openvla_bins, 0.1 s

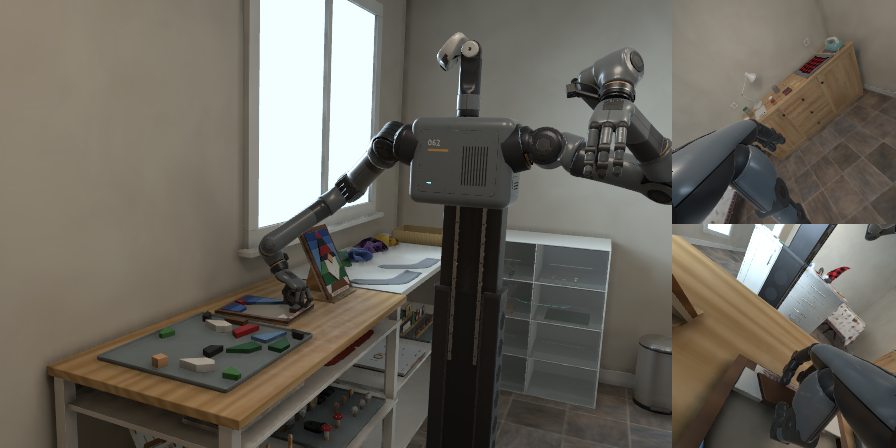R -135 286 1940, -3 99 15, 86 10 -50, 12, tips 17 26 108, 26 65 110, 6 44 65, -13 42 58. L 494 -105 1073, -3 99 15, 47 -12 87, 96, tips 17 13 122, 29 -106 123, 6 -107 125, -18 -107 121. Base. Camera 603, 3 -99 -15

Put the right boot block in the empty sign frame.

128 128 128 128 128 128 0 128 128 128 128 128 128 128 128 128 128 128 128 128 128 128 128 128 128 255 128 128 128 128 128 128 128 128 128 128 128 128 128 128 128
